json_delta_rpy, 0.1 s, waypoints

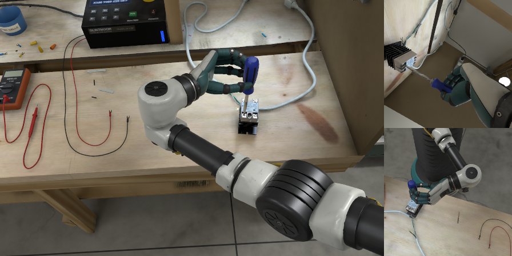R 535 -354 209, -71 -68 -20, 70 -71 -8, 21, tips 15 27 125, 22 62 126, 3 63 126, -12 63 121, -27 59 109. Camera 275 58 770, 40 -36 -85, -73 -68 -6

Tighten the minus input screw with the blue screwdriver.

{"arm": {"position": {"x": -0.1, "y": 0.4, "z": 7.8}, "rotation": {"roll": 0.3, "pitch": -0.4, "yaw": 3.5}, "grip": 0.07, "thumb": {"thumb_x": 1.7, "thumb_y": 25.0, "thumb_z": -8.1}, "index": {"index_x": -1.0, "index_y": -14.1, "index_z": -4.8}, "middle": {"middle_x": 0.0, "middle_y": -4.0, "middle_z": -1.3}, "ring": {"ring_x": 0.5, "ring_y": -3.4, "ring_z": -1.1}, "little": {"little_x": -0.3, "little_y": -0.8, "little_z": 0.4}}}
